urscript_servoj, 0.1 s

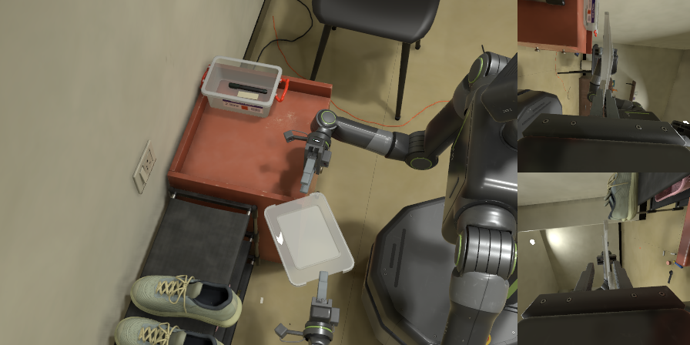R joints 14 -1 92 88 -84 16, 483 3 568, 5 100 0, 0 0 -100, 35. L joints -5 40 98 129 -80 1, 384 246 563, 11 -99 0, 0 0 100, 3. Torso joints 343. Camera 366 824 1956, 15 -51 -85, -97 -25 -2
servoj([0.2513, -0.0201, 1.6045, 1.5297, -1.4619, 0.2785]) # right
rq_move(174) # right
servoj([-0.0954, 0.6956, 1.7170, 2.2586, -1.3882, 0.0136]) # left
rq_move(248) # left
set_torso([0.343])

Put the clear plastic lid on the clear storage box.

servoj([-0.0695, 0.7091, 1.6944, 2.2757, -1.4909, 0.0209]) # left
rq_move(255) # left
